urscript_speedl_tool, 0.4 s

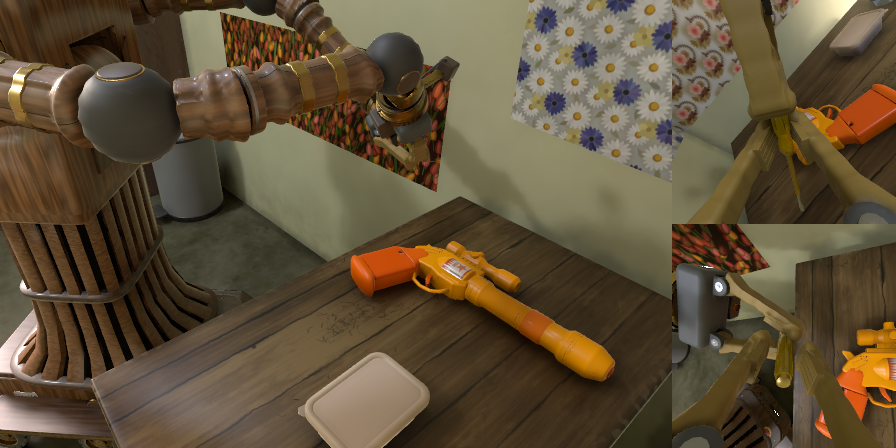R 119 314 701, 25 76 60, 39 49 -78, 27. L 130 343 719, 30 24 -92, -89 41 -18, 8. Camera 521, 0 55 83, 100 1 0

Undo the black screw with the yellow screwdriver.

speedl(in_tool([-0.001, 0.001, 0.001, 0.01, 0.00, 0.01]), a=5) # right
rq_move(255) # right
speedl(in_tool([-0.001, 0.001, 0.000, -0.01, 0.01, 0.00]), a=5) # left
rq_move(255) # left
